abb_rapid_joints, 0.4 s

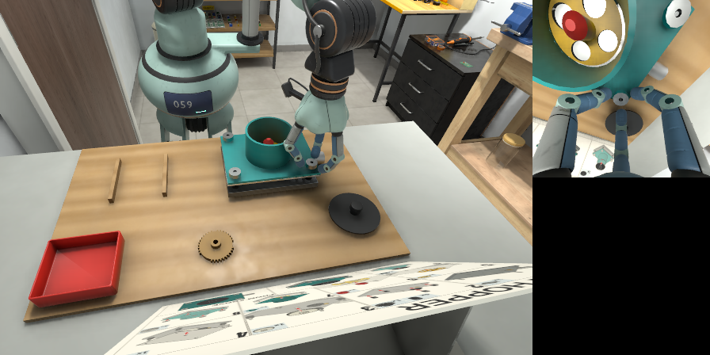R joints -29 36 84 -5 52 -61, 491 272 77, 1 0 -100, -4 100 0, 33, tips 0 -24 147, 21 12 147, -22 13 147. Torso joints 273. Base. Camera 915 94 470, -69 14 -71, 15 99 5
MoveAbsJ [-28.5,35.7,84.3,-5.1,52.3,-61.0], vmax, fine, tool0;
g_MoveTo 32.9;
Set_thumb [0.0,-24.3,146.5];
Set_index [21.1,11.8,146.9];
Set_middle [-21.5,12.6,146.7];
Set_torso [272.6];
Set_base [0.0,0.0,0.0];

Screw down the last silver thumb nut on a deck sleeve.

MoveAbsJ [-28.6,33.6,83.7,-4.6,54.9,-80.9], vmax, fine, tool0;
g_MoveTo 16.5;
Set_thumb [0.0,-15.7,146.6];
Set_index [13.0,7.0,147.1];
Set_middle [-14.0,7.7,146.8];
